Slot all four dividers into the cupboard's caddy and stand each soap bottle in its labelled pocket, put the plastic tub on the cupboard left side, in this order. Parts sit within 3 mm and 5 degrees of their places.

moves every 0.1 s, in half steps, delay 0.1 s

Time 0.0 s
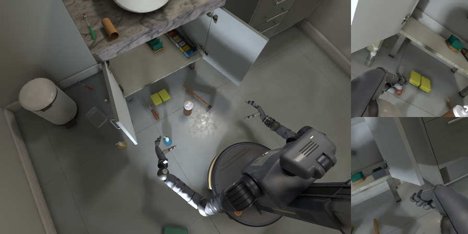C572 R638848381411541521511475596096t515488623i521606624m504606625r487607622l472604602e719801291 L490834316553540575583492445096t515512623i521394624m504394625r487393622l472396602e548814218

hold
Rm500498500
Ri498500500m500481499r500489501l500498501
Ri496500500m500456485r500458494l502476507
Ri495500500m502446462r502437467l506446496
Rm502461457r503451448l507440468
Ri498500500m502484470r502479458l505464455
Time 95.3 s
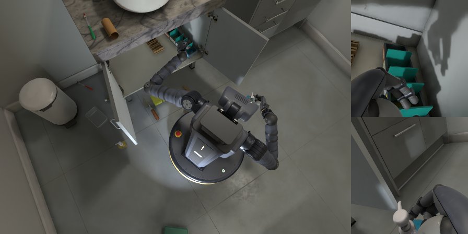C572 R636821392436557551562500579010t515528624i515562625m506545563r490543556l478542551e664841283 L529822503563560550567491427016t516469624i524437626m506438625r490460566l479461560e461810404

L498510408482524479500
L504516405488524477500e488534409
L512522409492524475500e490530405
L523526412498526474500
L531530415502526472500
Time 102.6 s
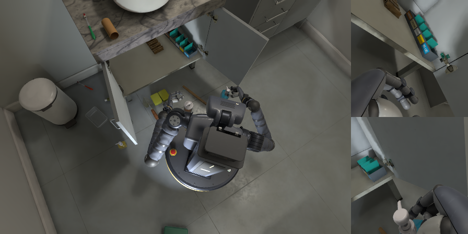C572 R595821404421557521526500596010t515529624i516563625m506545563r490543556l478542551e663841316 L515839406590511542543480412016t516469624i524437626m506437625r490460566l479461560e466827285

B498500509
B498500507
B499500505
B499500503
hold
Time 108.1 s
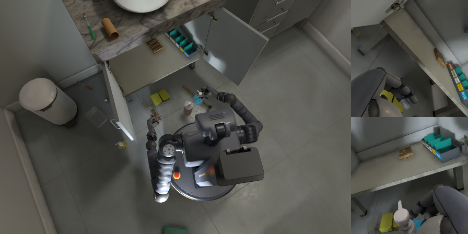C572 R547821397419557485482500598010t515529624i516563625m506545563r490543556l478542551e647841347 L474839365563511577577480440016t516469624i524437626m506437625r490460566l479461560e482827235

B499500502
B499500504
B498500507
B498500510
B497500513
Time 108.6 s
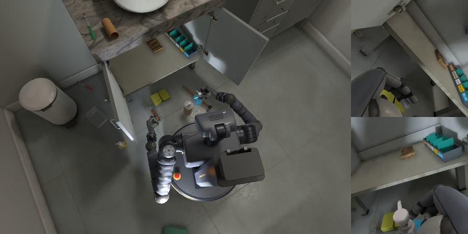C572 R545821397420557484480500598010t515529624i516563625m506545563r490543556l478542551e646841348 L473839363562511578578480441016t516469624i524437626m506437625r490460566l479461560e483827233

B497500515
B496500516
B496500516
B496500516
B497500515
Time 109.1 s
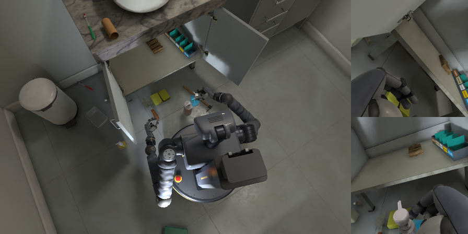C572 R540821394421557480475500597010t515529624i516563625m506545563r490543556l478542551e643841351 L470839357558511581581480445016t516469624i524437626m506437625r490460566l479461560e487827228

B497500513
B497500510
B498500507
B499500504
hold
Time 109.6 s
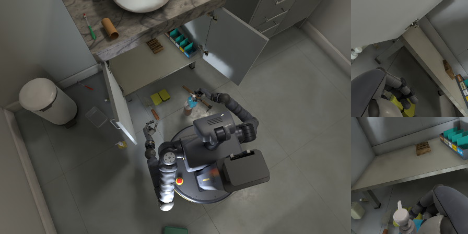C572 R535821392422557476471500596010t515529624i516563625m506545563r490543556l478542551e640841354 L467839351554511584583480449016t516469624i524437626m506437625r490460566l479461560e490827224

hold
hold
hold
hold
Lt499501500i500499500
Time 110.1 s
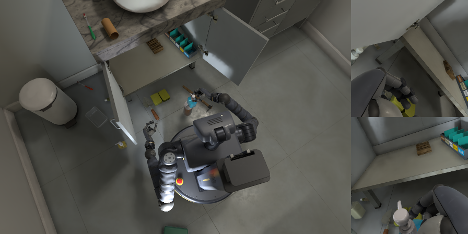C572 R535821392422557476471500596010t515529624i516563625m506545563r490543556l478542551e640841353 L467839351554511584583480449016t516469624i524437626m506437625r490460566l479461560e490827224

Lt499509502i499489502m499505496
Lt499524503i498473503m499518478
Lt500535500i495465499m500519462
Lt501533497i495470496m501509461
Li494484495m501502476
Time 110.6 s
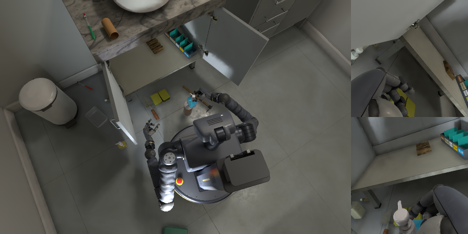C572 R535821392422557476471500596010t515529624i516563625m506545563r490543556l478542551e640841353 L467839351554511584583480449052t515498626i520405627m506457593r490460566l479461560e490827224

Lm500501490
Lt500503499m500500495
Lm500499496
hold
hold
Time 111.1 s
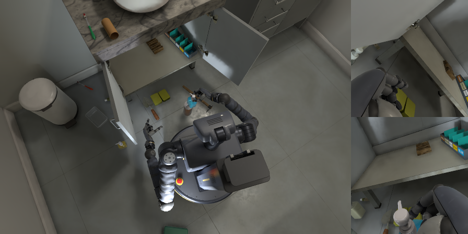C572 R535821392422557476471500596010t515529624i516563625m506545563r490543556l478542551e640841353 L467839351554511584583480449070t515512623i516399625m506457575r490460566l479461560e490827224

hold
hold
hold
hold
hold
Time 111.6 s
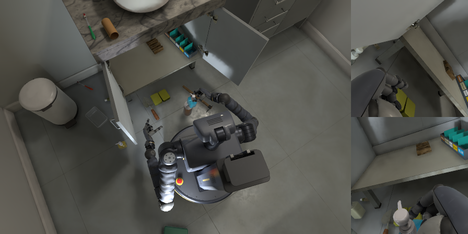C572 R535821392422557476471500596010t515529624i516563625m506545563r490543556l478542551e640841353 L467839351554511584583480449070t515512623i516399625m506456574r490460566l479461560e490827224

hold
hold
hold
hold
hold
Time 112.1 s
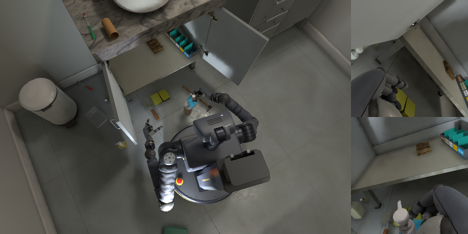C572 R535821392422557476471500596010t515529624i516563625m506545563r490543556l478542551e640841353 L467839351554511584583480449070t515512623i516399625m506456574r490460566l479461560e490827224

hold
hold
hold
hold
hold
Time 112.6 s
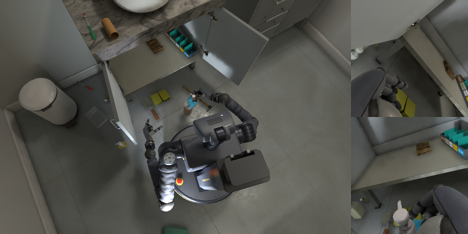C572 R535821392422557476471500596010t515529624i516563625m506545563r490543556l478542551e640841353 L467839351554511584583480449070t515512623i516399625m506456574r490460566l479461560e490827224

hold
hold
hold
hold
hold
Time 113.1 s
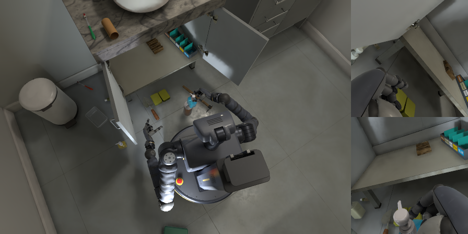C572 R535821392422557476471500596010t515529624i516563625m506545563r490543556l478542551e640841353 L467839351554511584583480449070t515512623i516399625m506456574r490460566l479461560e490827224

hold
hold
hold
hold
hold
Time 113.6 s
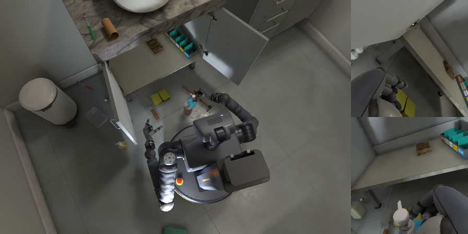C572 R535821392422557476471500596010t515529624i516563625m506545563r490543556l478542551e640841353 L467839351554511584583480449070t515512623i516399625m506456574r490460566l479461560e490827224

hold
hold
L502520496496504498500t500495501i500501500
L505544490490506499500t500486501i500509500
L505568484484510499500t500484501i500509500
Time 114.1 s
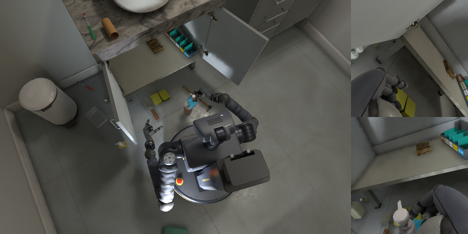C572 R535821392422557476471500596010t515529624i516563625m506545563r490543556l478542551e640841353 L467841351555511583583479448068t515511623i516400626m506456574r490460566l479461560e488827223

L506586477482512500500t500487500i500508499e461482493
L504598472482514504500t499488500i499509499e474492498
L501600470484514505500t499487500i499511500e496506504
L493598464487512509500t500488500i500512500
L489594461489512511500t500498500i500503500
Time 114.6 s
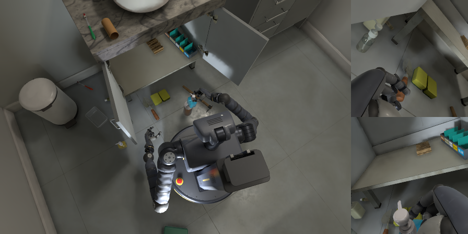C572 R535821392422557476471500596010t515529624i516563625m506545563r490543556l478542551e640841353 L469864344563524574577471443037t515488624i515417625m506456574r490460566l479461560e482825222

L478590454489512513500t501490499i501511499m500500498r500500498l500500498
L466580449491512517500t500498500i500504500m500500501r500501500l500501500
L451558440494512519500t500501500i500501500m500500501r500500501l500500501
L434534435496512518500t501491498i501510498m500500499r500500499l500500499
L422506436496512518500t500499500i499500500m500500501r500499500l500499500
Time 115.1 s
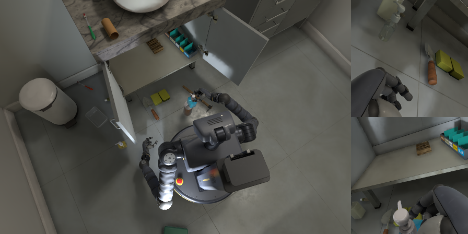C572 R535821392422557476471500596010t515529624i516563625m506545563r490543556l478542551e640841353 L459888329567540563574477436025t515481624i515426625m506456574r490460566l479461560e487830226

L417480443498510518500t500501500i500498500m500500501
L417462449498510520500i499495501m500500501r500500501l500500501
Rt503512497i502487496 L418454453500510520500
L416452455500512520500
L414452459500512518500e462492503
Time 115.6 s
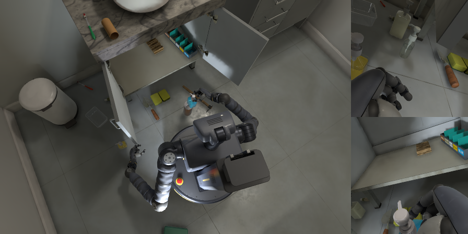C572 R535821392422557476471500596010t516529624i516563625m506545563r490543556l478542551e640841353 L436881313564553556570490429024t515480624i515426625m506457574r490460566l478461560e477824223

L411456463500510518500e459498510
L409458468499510516500
L405462472499512516500
L402466480499512514500
L397474491499510512500
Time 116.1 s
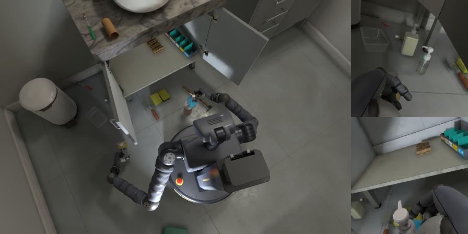C572 R535821392422557476471500596010t516529624i516563625m506545563r490543556l478542551e640841354 L414871304561563549563499423024t515480624i515426625m506457574r490460566l478461560e466822226

L396482501497510510500e408480546
L397492515495510508500
L402498526493510507500
L424508532492508503500
L451512534
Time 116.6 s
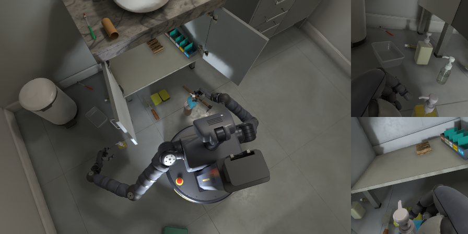C572 R535821392422557476471500596010t516529624i516563625m506545563r490543556l478542551e640841353 L383867307560570540554501416024t515480624i515426625m506457574r490460566l478461560e437817245

L484516529
Rt501512497 L510516525498500502500
L513512515
hold
L502500502500500500500
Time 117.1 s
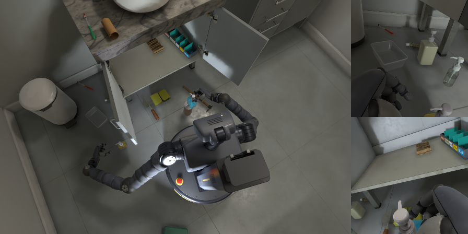C572 R535821392422557476471500596010t516529624i516563625m506545563r490543556l478542551e640841353 L381871313560571538553500415024t515480624i515426625m506457574r490460566l478461560e435819248

hold
L502500502
L511504507
L523510516500502500500
L534516525
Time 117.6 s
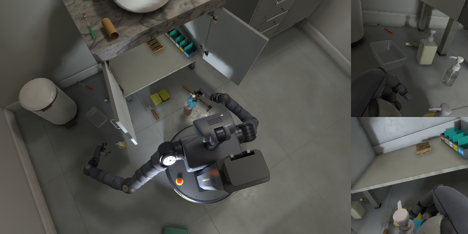C572 R535821392422557476471500596010t516529624i516563625m506545563r490543556l478542551e640841353 L382871314560571538553500415024t515480624i515426625m506457574r490460566l478461560e436819248

L541520531500502500500e517512489
L540520527500502500500e515508489
L534516523
L530514518
L528512518
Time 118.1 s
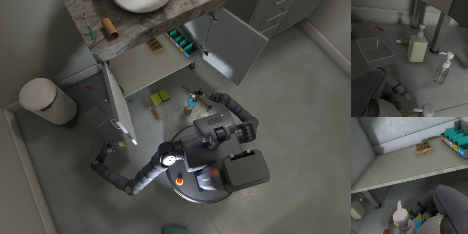C572 R535821392422557476471500596010t516529624i516563625m506545563r490543556l478542551e640841353 L392876321561571536552500414024t515480624i515426625m506457574r490460566l478461560e440822245

L527512516
L523510514
L513506509
hold
L500500500
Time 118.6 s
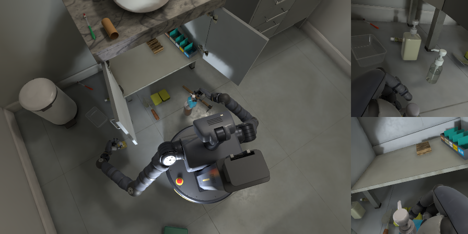C572 R535821392422557476471500596010t516529624i516563625m506545563r490543556l478542551e640841353 L398879325561571536552500414024t515480624i515426625m506457574r490460566l478461560e443825244

Lt500496501i500505500
L500500500
L500498502t500495500i500506500
Lt500494500i500506500
Lt500495500i500506500
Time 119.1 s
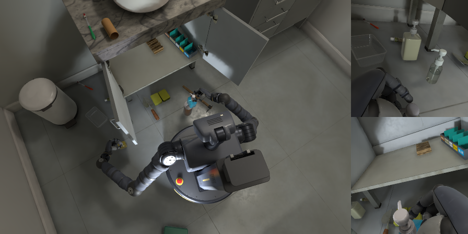C572 R535821392422557476471500596010t516529624i516563625m506545563r490543556l478542551e640841353 L399879325561571536552500414016t515475625i515432626m506457574r490460566l478461560e443825244

Lt500495500i500506500
Lt500495500i501506500
Lt500498499i500503499
Lt500494498i501507498m500500499r500500499l501500499
Lt501489496i502511496m500500497r500500497l501500497
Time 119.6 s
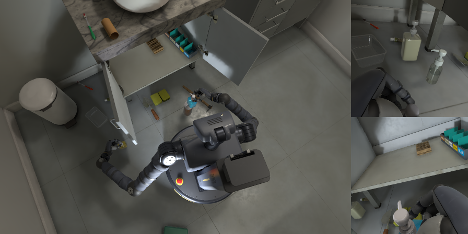C572 R535821392422557476471500596010t516529624i516563625m506545563r490543556l478542551e640841353 L399879325561571536552500414010t515471625i515437626m506457574r490460566l478461560e443825244

Lt501486496i502513496
Lm500500497r500500497l501500497
Lm500500497r500500497
Lm500500497r500500497l501500498
Lm500500497r500500497l500500498
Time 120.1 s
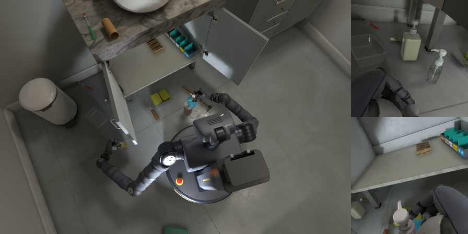C572 R535821392422557476471500596010t516529624i516563625m506545563r490543556l478542551e640841353 L399879325561571536552500414008t515470624i515438625m506456570r490460562l479461556e443825244

L500500498
R500498502 Lt502487497m500500497r500499497l500500498
R501496508500502500500
R500492518500508500500 Li502513496m500500497l500499498
R501488530500512500500
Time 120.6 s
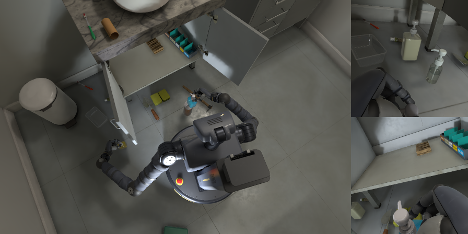C572 R535820393422557476471500596010t516529624i516563625m506545563r490543556l478542551e640841354 L399879325561571536552500414008t515470624i515438625m506456566r491459558l479461553e443825244

R500484544500516500500 Lm500499498r499499499l500499499
R501480558500520500500 L500498502
R500476572500526500500 L500498500
R501472582500530500500 L500498500m500500499r500499499l500499499
R502472590502534500500
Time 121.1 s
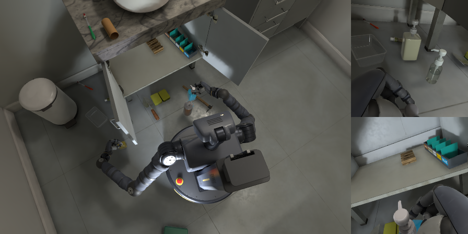C572 R535816407419557490488500599010t516529624i516563625m506545563r490543556l478542551e633841360 L399879325561571536552500414008t515470624i515438625m506455563r490458557l478459551e443825244

R500472596502534500500
R498474598500534500500
R498476598500536500500
R496478601500536500500
R496480601500534500500
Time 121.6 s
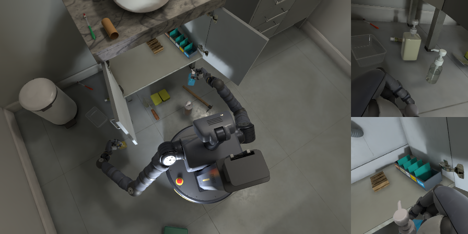C572 R535809434420558516520500598010t515529624i516563625m506545563r490543556l478542551e619838372 L399879325561571536552500414008t515470624i515438625m507455563r490458556l478459551e443825244

R498482600502534500500e451472538
R498484600502534500500e451468538
R498482600502536500500e447464537
R498482600500536500500e447456537
R500482600500534500500e460440544
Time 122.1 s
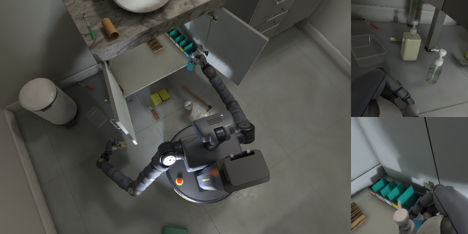C572 R534805463429558540549500587010t515529624i516563625m506545563r490543556l478542551e604829382 L399879325561571536552500414008t515470624i515438625m507455563r490458556l478459551e443825244

R502482600502534500500e472428547
R504484598502536500500e467424541
R506488592502534500500e453428532
R505494582500528500500
R504502570500524500500
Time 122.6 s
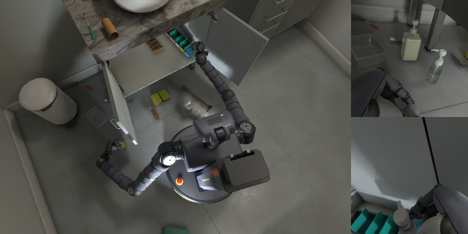C572 R536801493447558562576500565010t515529624i516563625m506545563r490543556l478542551e590808394 L399879325561571536552500414008t515470624i515438625m507455563r490458556l478459551e443825244

R503506554502518500500
R503510538502512500500
R502512524500508500500
R501510514
R499506508500502500500
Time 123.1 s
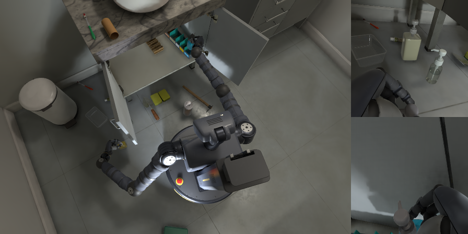C572 R536803505455558568583500555010t515529624i516563625m506545563r490543556l478542551e582800395 L399879325561571536552500414008t515470624i515438625m507455563r490458556l478459551e443825244

R498502504
hold
hold
hold
hold
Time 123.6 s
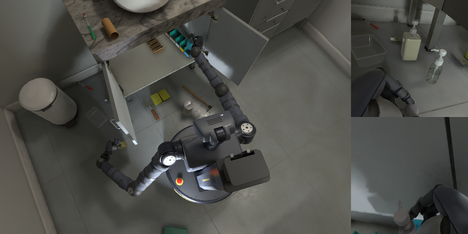C572 R536804506455558568584500554010t515529624i516563625m506545563r490543556l478542551e581798395 L399879325561571536552500414008t515470624i515438625m507455563r490458556l478459551e443825244

hold
hold
R502498500
R502500500
hold
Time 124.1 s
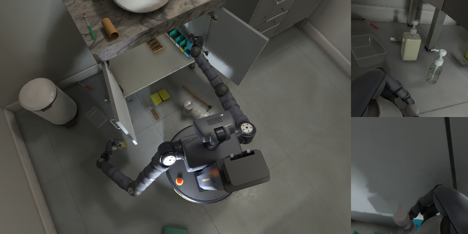C572 R536805506456558568584500554010t515529624i516563625m506545563r490543556l478542551e581799395 L399879325561571536552500414008t515470624i515438625m507455563r490458556l478459551e443825244

R500502498
R500506498
R502512498
R502516500
R500524500
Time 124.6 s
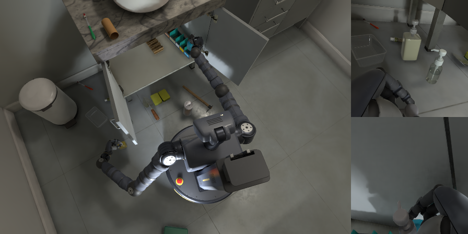C572 R537807505456558568584500554010t515529624i516563625m506545563r490543556l478542551e582800395 L399879325561571536552500414008t515470624i515438625m507455563r490458556l478459551e443825244

R498532498
R500540498500502502500
R500542500
R500540500500500500500 Lt503488496r500499500
R500536498
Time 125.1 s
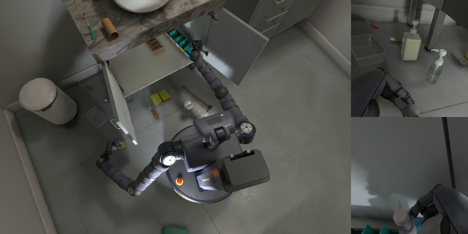C572 R536818506456557569584501554010t515529624i516563625m506545563r490543556l478542551e581805393 L399879325561571536552500414008t515470624i515438625m507455563r490458556l478459551e443825244

R500530498
R500522500
R502512500
R502504500
R500500500
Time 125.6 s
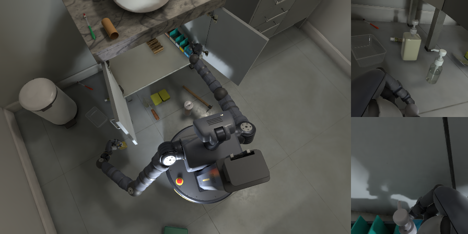C572 R536824505456558569584501554010t515529624i516563625m506545563r490543556l478542551e581807392 L399879325561571536552500414008t516470624i515438625m507455563r490457556l478459551e443825244

R500498500
hold
hold
hold
hold
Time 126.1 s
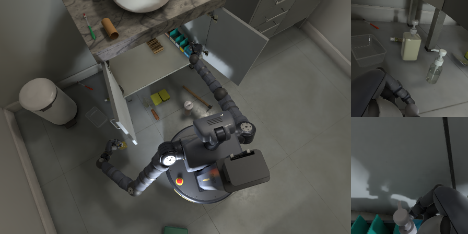C572 R536825505456558569584501554010t515529624i516563625m506545563r490543556l478542551e581807392 L399879325561571536552500414008t516470624i515438625m507455563r490457556l478459551e443825244

hold
R500500500 Lt501488497
R500502500
R500504500
R500506500t502509498i501490497
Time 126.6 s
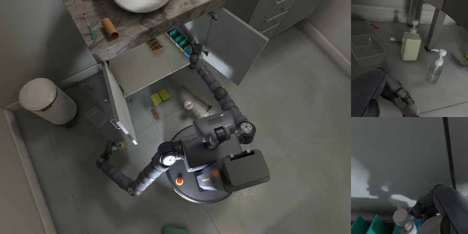C572 R536825505456558569584501554010t515529624i516563625m506545563r490543556l478542551e581807392 L399879325561571536552500414008t516470624i515439625m507455563r490457556l478459551e443825244

Rt500503499i500497499
Rt499499500i500501500
Rt499498500i500502500
Rt499497500i500503500
Rt499496500i500504500
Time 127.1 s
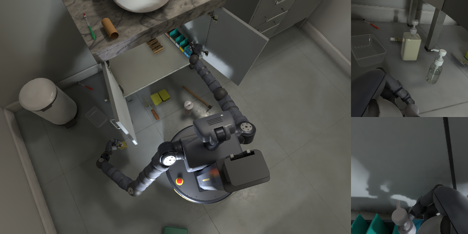C572 R536826506456557569584500554014t516526624i516565625m506545563r490543556l478542551e580807392 L399879325561571536552500414008t516470624i515439625m507455563r490457556l478459551e443825244

Rt500494500i500507500m500499505r500498503l501498502
Rt500497500i500505500m500498507r500499503l501498505
Rm500499507r500498506l500499504
Rm500500506r500499503l500499502
Rr500500502l500500502
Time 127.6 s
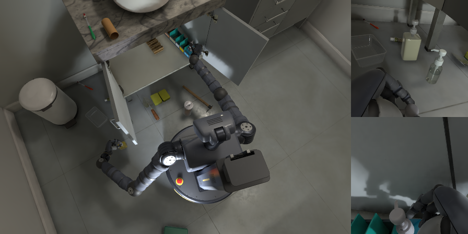C572 R536826505456558569584501554021t515521624i516572625m506543571r490541561l478540555e580807392 L399879325561571536552500414008t516470624i515439625m507455563r490457556l478459551e443825244

Rr500500502
Rm500500501
Rr500500502l500500502
Rr500500502
R498500500 Lt500488497
R496498500l501500501
R496496500r500499501
